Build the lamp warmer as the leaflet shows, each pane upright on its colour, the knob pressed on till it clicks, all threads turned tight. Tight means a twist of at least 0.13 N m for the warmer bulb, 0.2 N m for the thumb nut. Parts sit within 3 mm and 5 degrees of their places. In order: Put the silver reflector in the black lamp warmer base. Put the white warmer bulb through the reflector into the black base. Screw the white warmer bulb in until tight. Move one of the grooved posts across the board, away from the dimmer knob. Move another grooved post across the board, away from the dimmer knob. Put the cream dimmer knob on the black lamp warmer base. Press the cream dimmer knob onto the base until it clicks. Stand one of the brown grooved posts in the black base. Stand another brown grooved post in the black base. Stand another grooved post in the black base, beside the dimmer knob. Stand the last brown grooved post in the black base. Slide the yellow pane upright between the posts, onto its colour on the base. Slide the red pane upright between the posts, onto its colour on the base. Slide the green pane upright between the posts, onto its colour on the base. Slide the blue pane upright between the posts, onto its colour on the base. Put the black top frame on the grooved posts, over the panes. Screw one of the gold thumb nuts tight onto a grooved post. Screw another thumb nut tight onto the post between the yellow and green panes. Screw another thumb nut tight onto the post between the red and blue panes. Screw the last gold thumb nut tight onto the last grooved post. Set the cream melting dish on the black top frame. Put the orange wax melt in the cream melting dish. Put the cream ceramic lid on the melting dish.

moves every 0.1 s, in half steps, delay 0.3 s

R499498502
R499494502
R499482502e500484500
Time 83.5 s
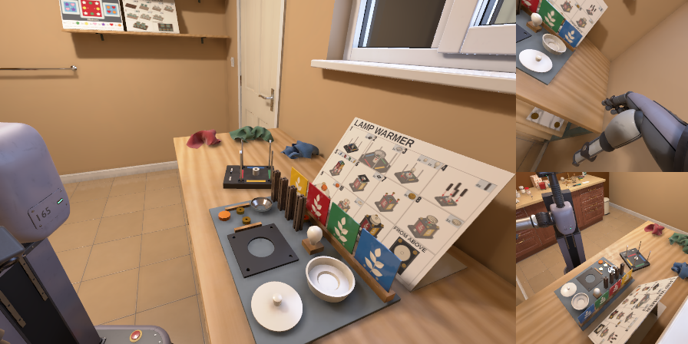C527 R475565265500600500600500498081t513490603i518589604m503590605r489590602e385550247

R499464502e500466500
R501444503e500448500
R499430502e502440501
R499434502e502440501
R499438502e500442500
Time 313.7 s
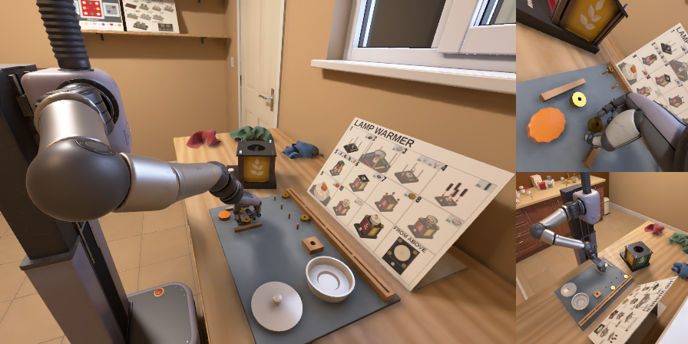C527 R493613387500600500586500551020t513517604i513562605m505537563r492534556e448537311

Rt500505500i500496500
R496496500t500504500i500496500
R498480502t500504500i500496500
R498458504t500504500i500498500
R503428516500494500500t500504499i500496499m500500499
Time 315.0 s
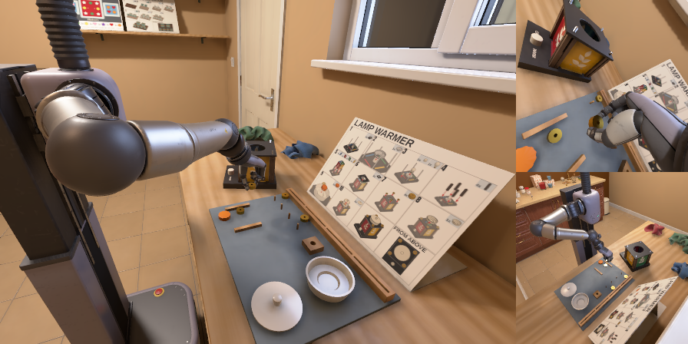C527 R497587403500600499572500570008t513525604i512555605m505537558r492534552e457528318

R537454650502442500500m500500498r500500498e571474627
R537462652502442500500e564492634
R537468654502442500500e557510642
R537474654502442500500m500501498r500501498e547524651
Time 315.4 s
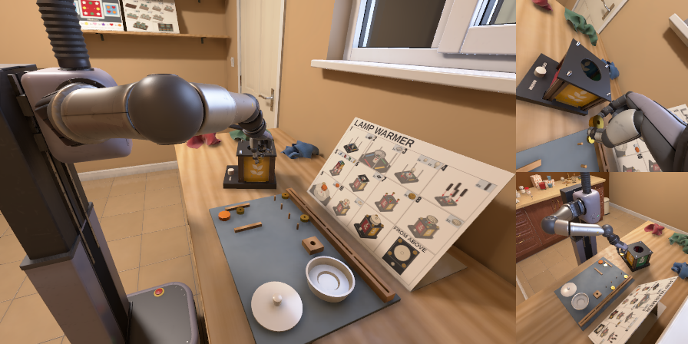C527 R504578426500600499547501588008t513525604i512555605m505537555r492534550e470521336

R537480650500442498500e536536660
R532488636502446498500
R527496616502454500500
R518502587502466500500t501518494r500501499
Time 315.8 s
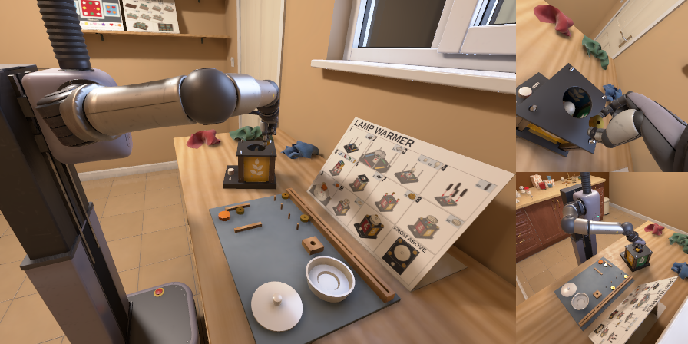C527 R510574451500600499517501599009t513525604i512555605m505538553r492534548e479523360

R512506559502478498500
R506506532502488498500
hold
hold
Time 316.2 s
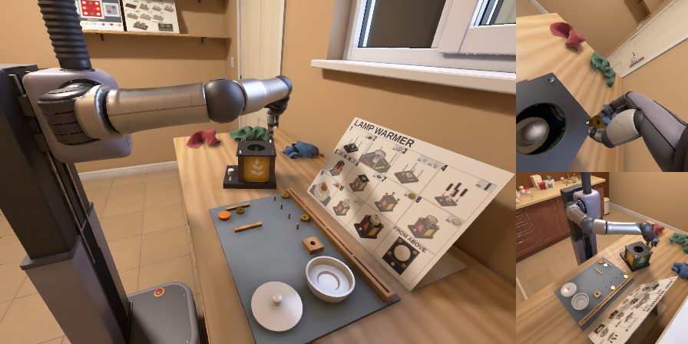C527 R514574467499600500494500600009t513525604i512555605m505538553r492535547e479529381

hold
hold
hold
hold
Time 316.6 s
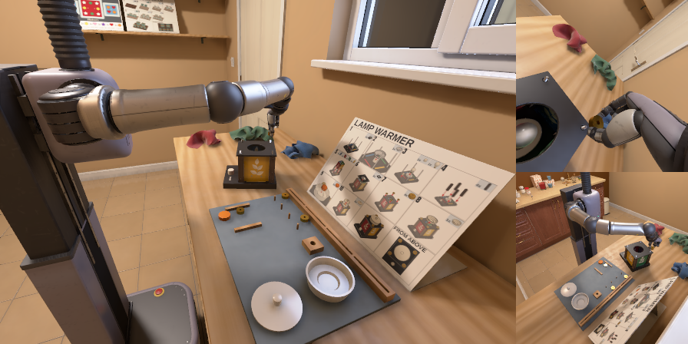C527 R515575469500600500492500600009t513525604i512555605m505538553r492536547e479530384

hold
hold
R496496500
hold
hold
R496498498
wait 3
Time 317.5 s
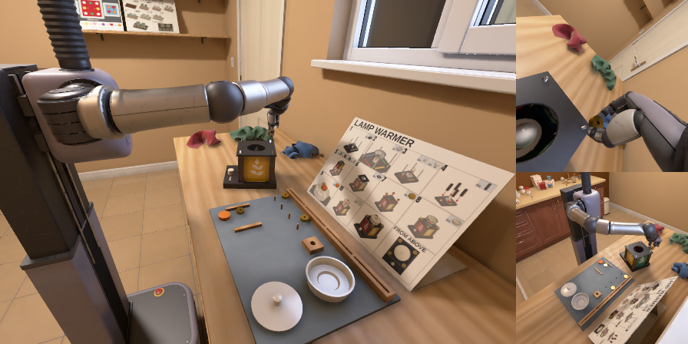C527 R515574469500600500492500600009t513525604i512555605m505538553r492536547e479529383

R496498500
R494500496
R494502496
R496506496
R498510498
R498514498
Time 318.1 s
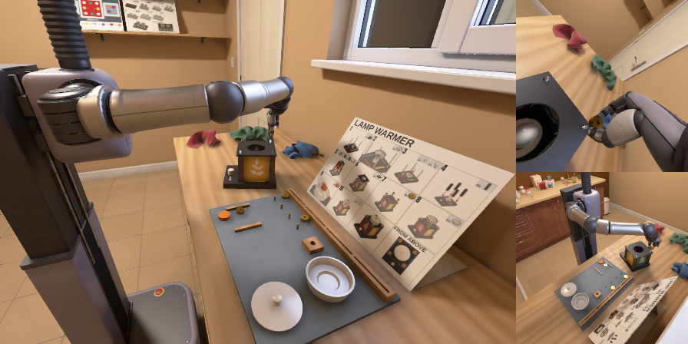C527 R514575468500600500492500600009t513525604i512555605m505538553r492536547e479529382

R498514500
R496514500
R496514500
R496514500
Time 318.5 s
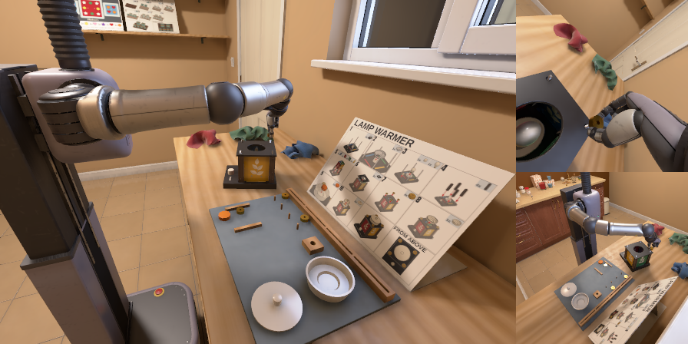C527 R514576468500600500492500600009t513525604i512555605m505538553r492536547e479530382

R498514500
R498514500
hold
hold
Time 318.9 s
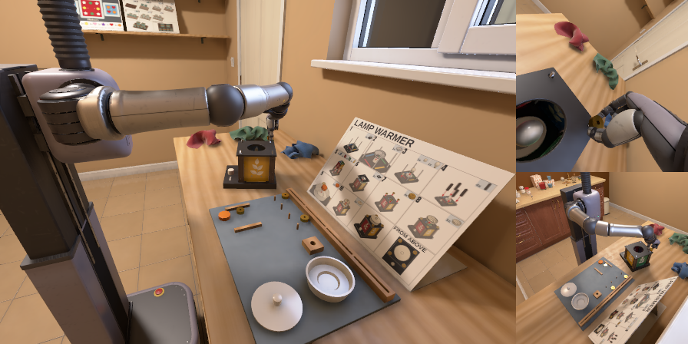C527 R514579468500600500492500600009t513525604i512555605m505538553r492536547e479531382

R496502500500504500500
R496502500500522500500
R496500500500544500500e502480472
R496500500500560500500
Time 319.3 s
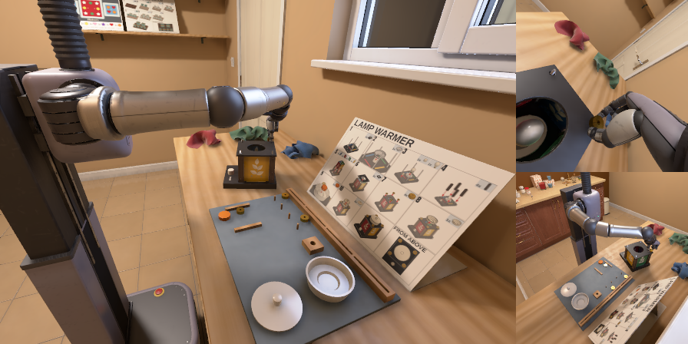C527 R514580468500600501492499600009t512525604i512555605m505538553r492536547e480532382

R496502500500566500500
R496502500502550500500
hold
hold
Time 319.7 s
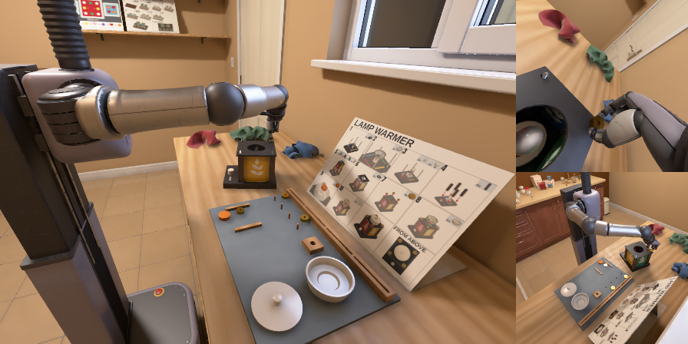C527 R514580468500600500515500599009t511525604i512555605m505538553r492536547e480527378

hold
hold
hold
R498498500
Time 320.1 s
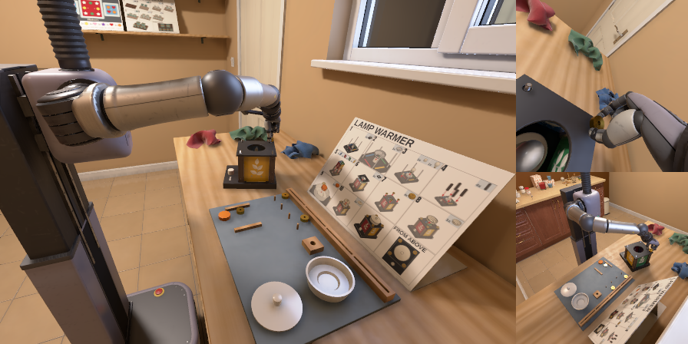C527 R514580468500600501531498595009t510525604i512555605m505538553r492536547e479524377

hold
hold
Rt504518494r499501500
hold
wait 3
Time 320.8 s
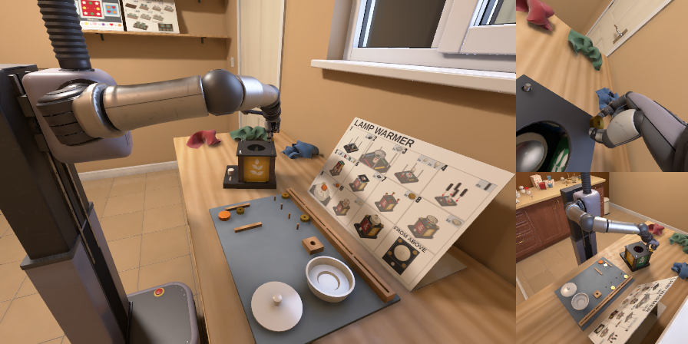C527 R514580468500600501531499595009t511525604i512555605m505538553r491536547e479524377

R496500500500504500500t503513496i503486496
R498502500498506500500t501504499i501496499
R504498498498502500500t500499500i500501500
R510496495498498500500t500498500i499502500
R519496489498496500500t500497500i500503500
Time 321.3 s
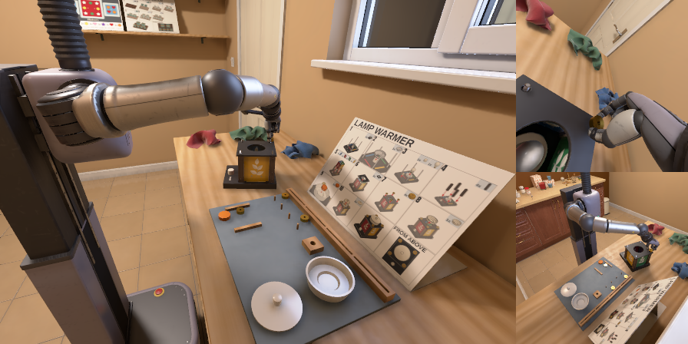C527 R514580468500600501533499594010t512525604i513556605m505538553r491536547e479524378

R525496486t500495500i500503500
R527496508t500492500i500506500m500499504r500499504
R521496537t501493500i500504500m500498506
R482498553m500499507r501499504
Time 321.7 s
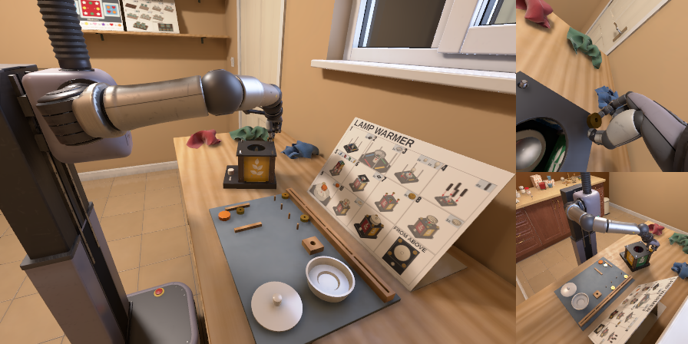C527 R517580466500600500532500595015t511521604i513560605m505538553r491536547e479524378

R441500546m500500505r501499504
R425500495m500501504r500499504e500466466
R434498451t507503501r500499504e505470429
R489496433t508507501
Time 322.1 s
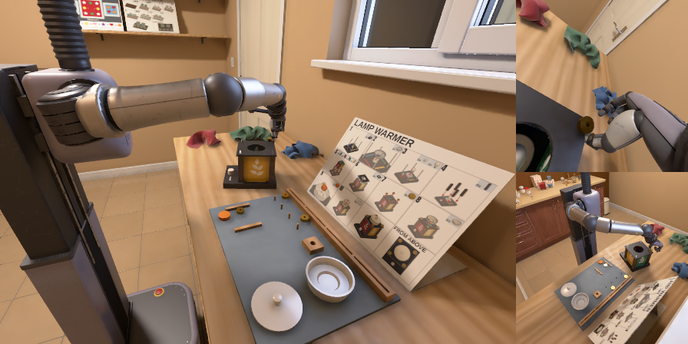C527 R517580472500600499532500595026t507511604i513564605m505536560r492535552e479525383

R546498444t502503500
R570498499t500501500
R561502546t499500500
R503500568
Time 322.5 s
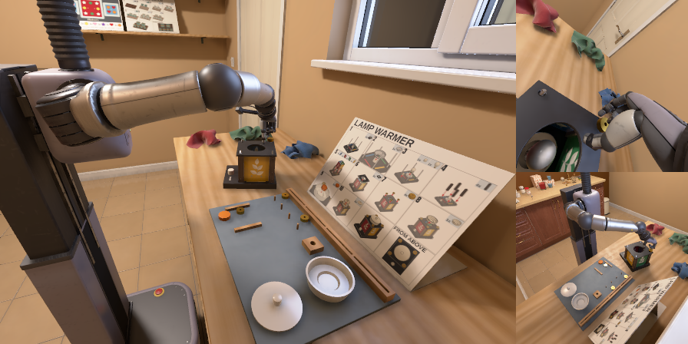C527 R512579465500600500531500595025t514515605i514567606m505537562r492534556e479522374

R446500558
R424496504e500472476
R434496453
R491498432t507507500
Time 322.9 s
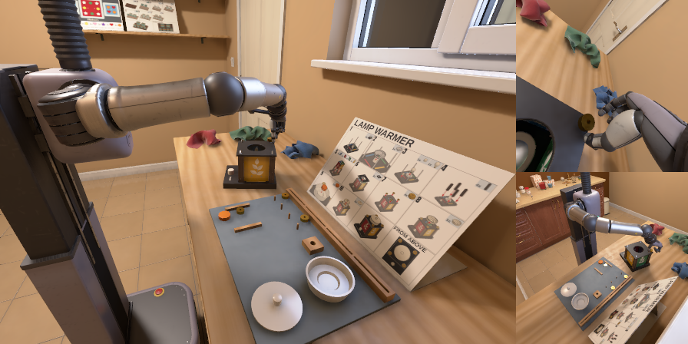C527 R517580472500600499532501595027t508511604i513564605m505537562r492534556e479524383

R548500444t502502500
R570500499
R561500546t499500500
R503502568i499495500
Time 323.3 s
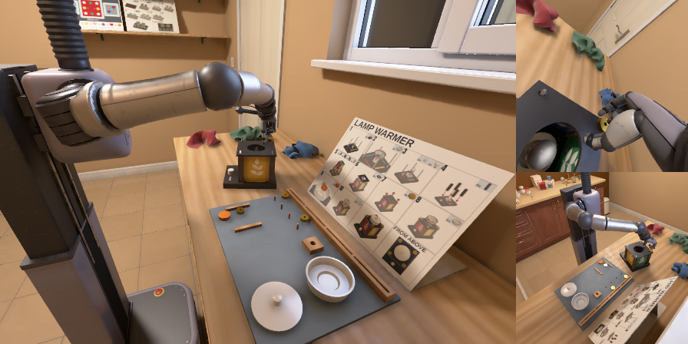C527 R512580465500600500531500595025t513515605i514567606m505537562r492534556e479522374

R446500558e493492537
R424498504
R434496453t505503500
R491496432t507507500
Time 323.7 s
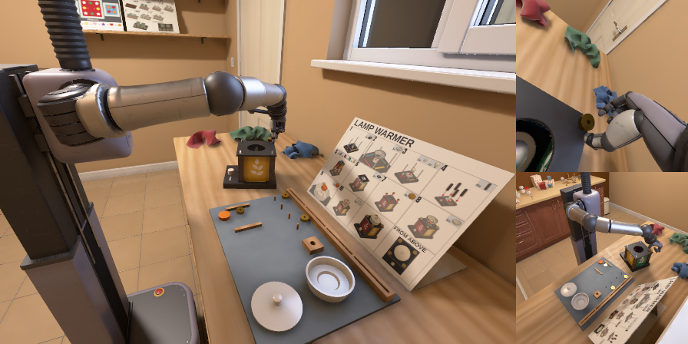C527 R517580472500600499532501595026t508512604i512564606m505537562r492534556e479524383

R546498444t502502500
R570500499
R561502546
R503502568t499500500
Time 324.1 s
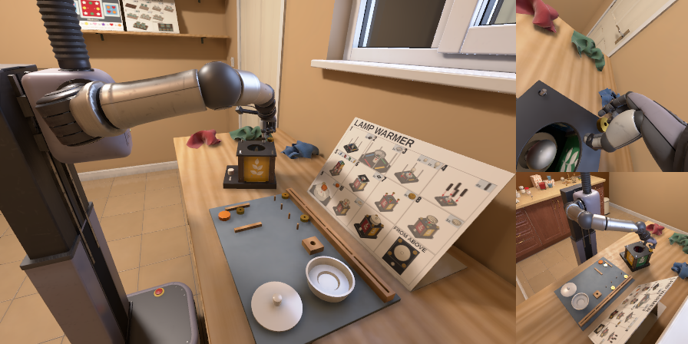C527 R511580465500600500531500595025t513515604i513567606m505537562r492534556e479521375

R446500558e493490539
R424496504e498468474
R434496453e503466432
R493496432t506507500e507490429
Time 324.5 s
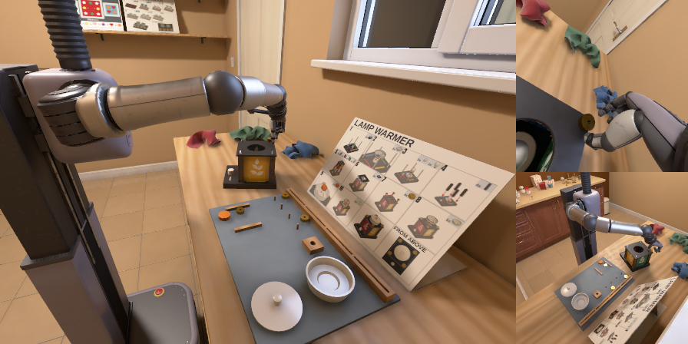C527 R517580472500600499532501595027t508511604i512564606m505537562r492534556e478524383

R548500444t502502500
R570502499
R561502546
R503502568i500495499
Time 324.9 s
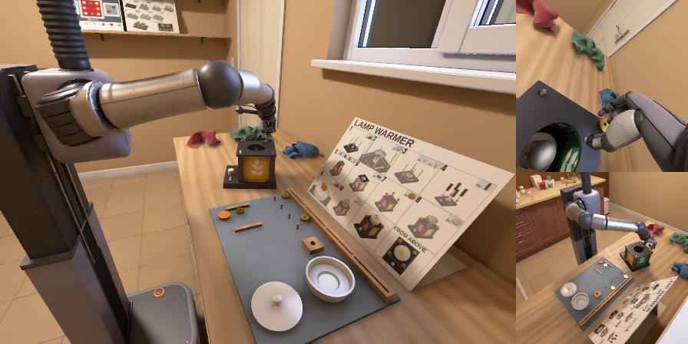C527 R511580465500600500531499595025t513515604i513567606m505537562r492534556e479521375

R446498558
R424496504
R432496453i500501500e503466432
R491498432t506507500
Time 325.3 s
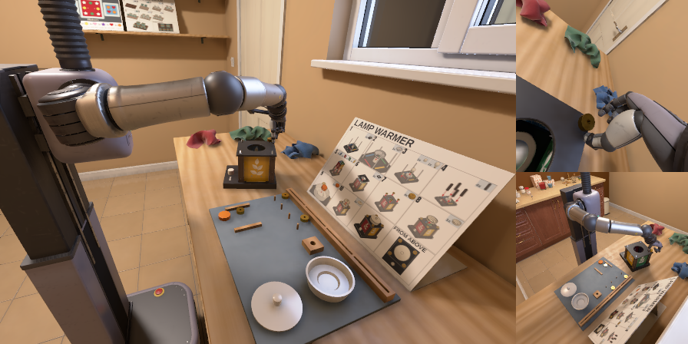C527 R517580472500600499532501595026t508511604i513563605m505537562r492534556e478524383

R548500444t502502500
R570500499t500501500
R561502546t499500500
R503500568i499494500
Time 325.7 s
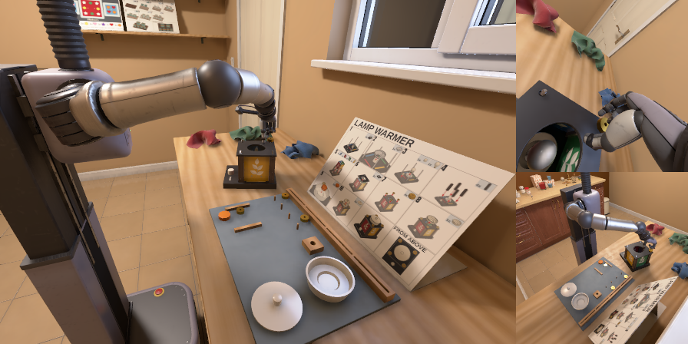C527 R511580465500600500531499595025t513515605i514567605m505537562r492534556e479521375

R448498558i500498500
R424496504e498468476
R434498453t505503500
R491498432t507507500
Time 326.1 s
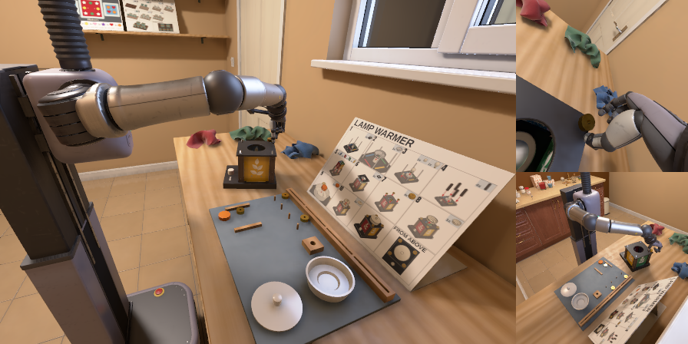C527 R517580472500600499532501595026t508511604i513564605m505537562r492534556e478524384

R548498444t502502500i500501500
R570500499
R567500541
R528502532i499494500
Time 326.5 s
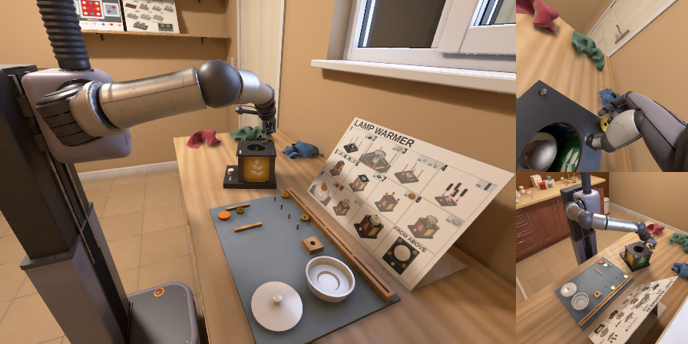C527 R511580465500600500531500595025t513515604i514567605m505537562r492534556e479521375

R496498498i500498500
R482498473
hold
hold
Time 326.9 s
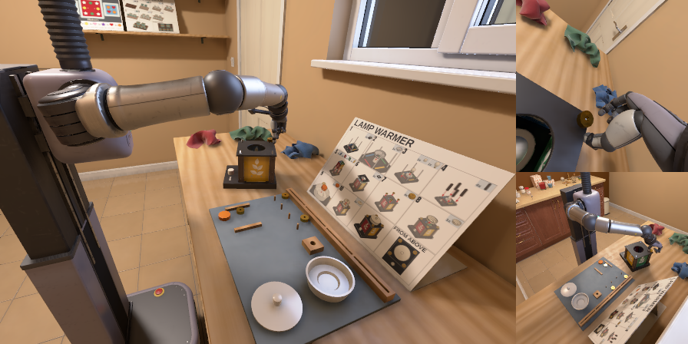C527 R519580468500600500531500595023t513515605i513564605m505537562r492534556e479524381

hold
hold
hold
R508498523
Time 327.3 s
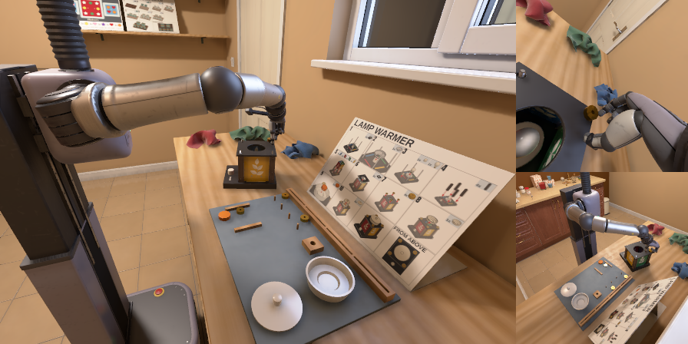C527 R518580465500600500532500595023t513515605i513564605m505537562r492534556e479523377

R511498547
R480498560e494510551
R441498548
R426498497
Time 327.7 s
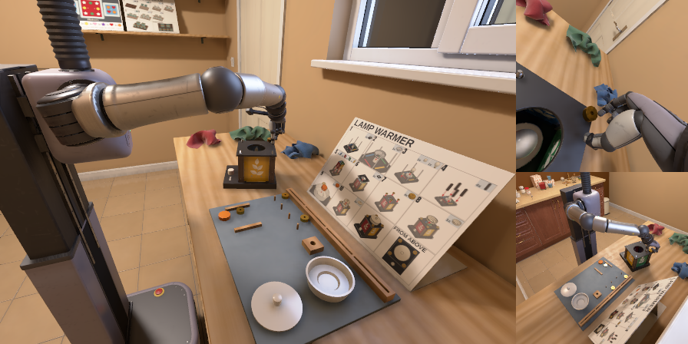C527 R519580467500600500532500595023t513515605i513564605m505537562r492534556e479524381

R434498451
R491496432t508507500
R546498444t502502500
R570500499
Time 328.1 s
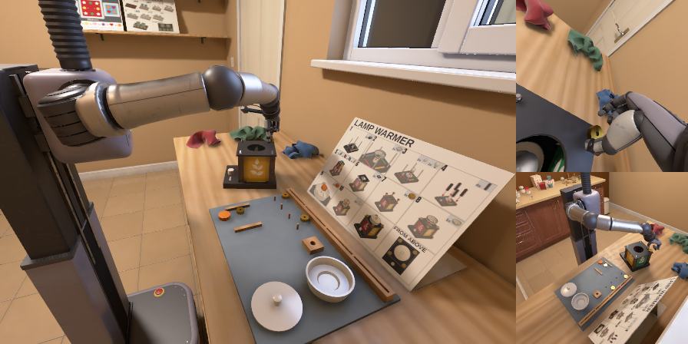C527 R511580470500600500532500595025t511513605i513564605m505537562r492534556e478520380

R561502546t499500500
R503502568i499495500e493520569
R446500558e493492537
R424496504e498468474
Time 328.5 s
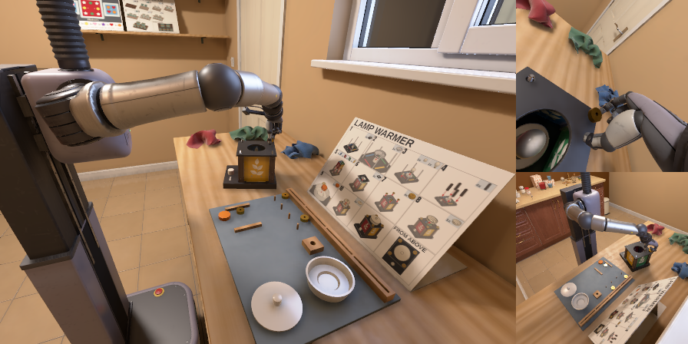C527 R519580466500600500531500595024t513515604i513565605m505537562r492534556e479523379

R434496453i500501500e503464434
R491496432t507507500
R548500444t502502500
R570500499
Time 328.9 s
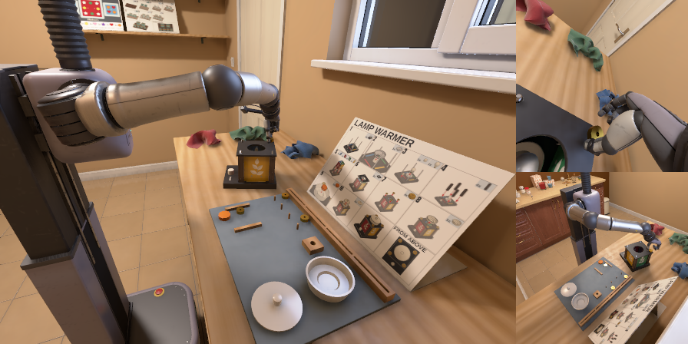C527 R511580470500600500532500595025t511513604i513564606m505537562r492534556e478520380

R561502546t499500500i499496499
R501500568i499494499
R446498558i500498500
R424498504e498468476
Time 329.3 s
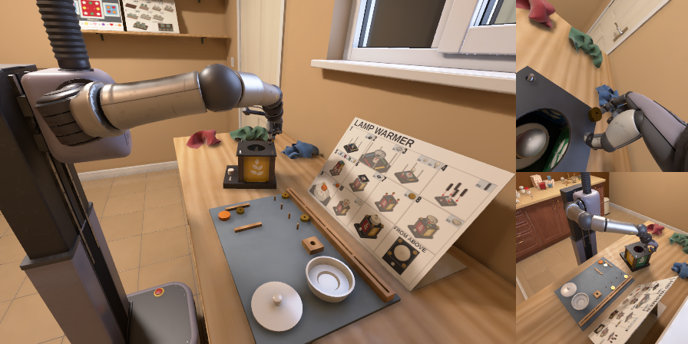C527 R519580466500600500532500595024t513515604i513565605m505537562r492534556e479523379

R434496453t505503500i500501500
R491498432t507507500
R548498444t502502500
R570500499
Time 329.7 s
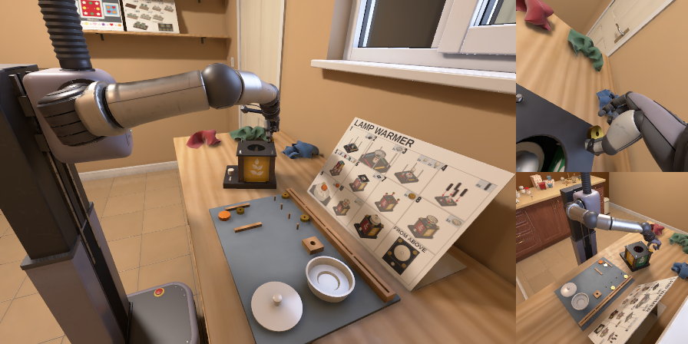C527 R511580470500600500532500595025t511513604i513564605m505537562r492534556e478520380

R562502548i499496500
R501502568i499495500
R446500558
R424496504e498468476
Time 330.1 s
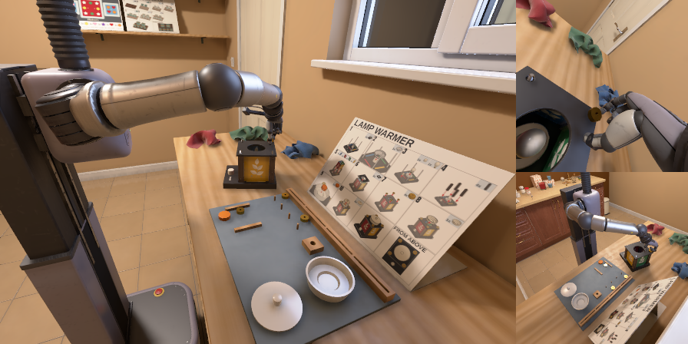C527 R519580466500600500532500595024t513515604i513565605m505537562r492534556e479523379

R434496453
R491496432t506507500
R548500444t501502500
R570500499
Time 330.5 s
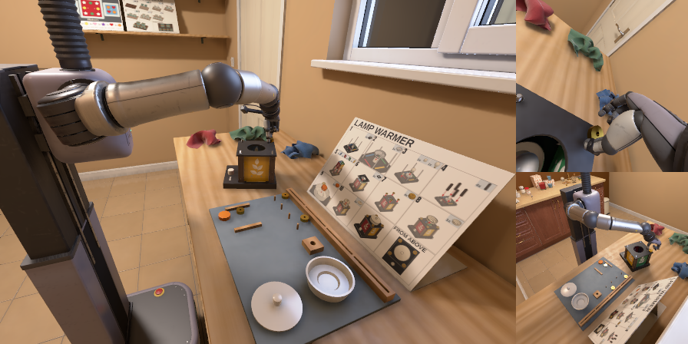C527 R511580470500600500531500595025t512513604i512564605m505537562r492534556e478520380

R561502546i499496500
R501502568i500495500
R446498558i501499500
R424496504e498468476
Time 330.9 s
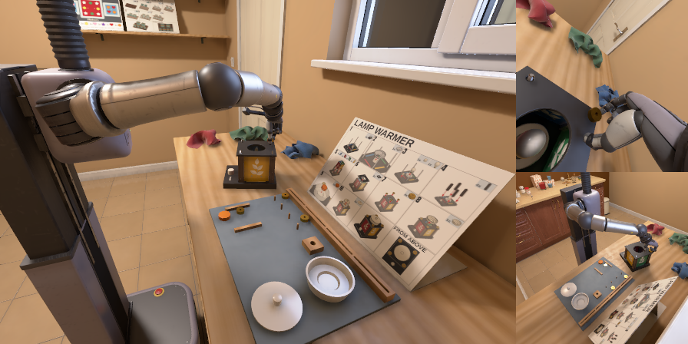C527 R519580466500600500532500595024t513515604i512565605m505537562r492534556e479523379

R434496453e503466434
R493498432t507507500e507488429
R548500444t502502500e507514459
R570500499e504534522
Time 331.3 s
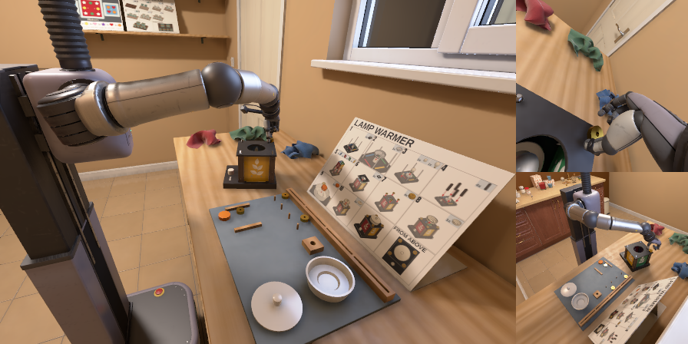C527 R511580470500600500532500595025t511513604i513564605m505537562r492534556e478520380

R562502548t499500500e497542568
R501502568i498495499e493518571
R446498558i499499500
R424496504
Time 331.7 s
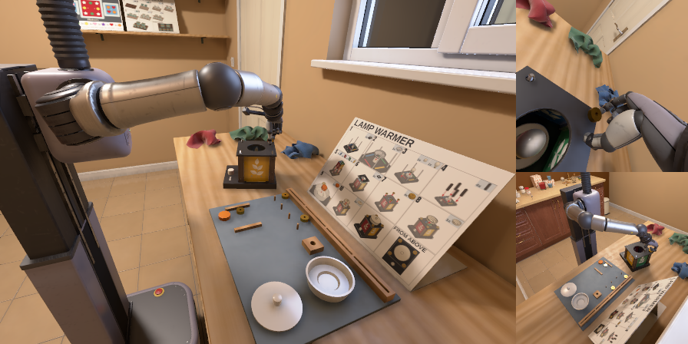C527 R519580466500600500532500595024t513515604i513565605m505537562r492534556e479523379

R434496453t505503500
R491498432t507507500
R546500444t502502500
R570502499
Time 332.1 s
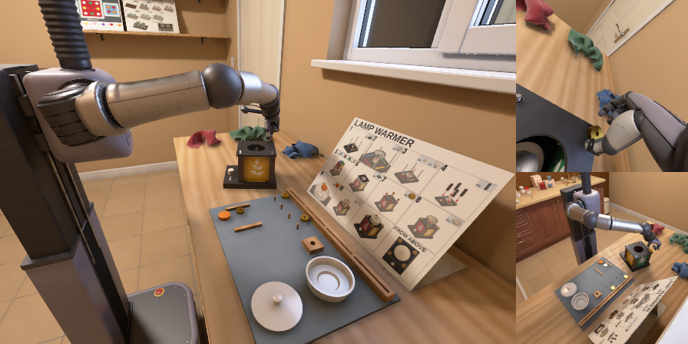C527 R511580470500600500531500595026t511513604i512564605m505537562r492534556e478519380

R561502546
R503500568i500495499
R446498558i500499500e491488537
R424496504e496464476
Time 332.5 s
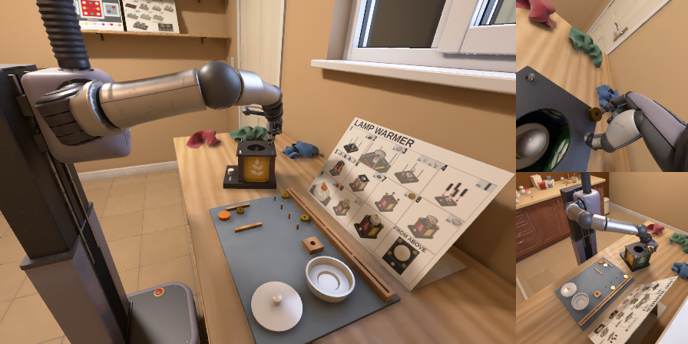C527 R519581466500600500532500595024t513514604i512565606m505537562r492534556e479522380

R434496453e501462434
R491496432t506507500e507488429
R546500444t501502500
R570500499
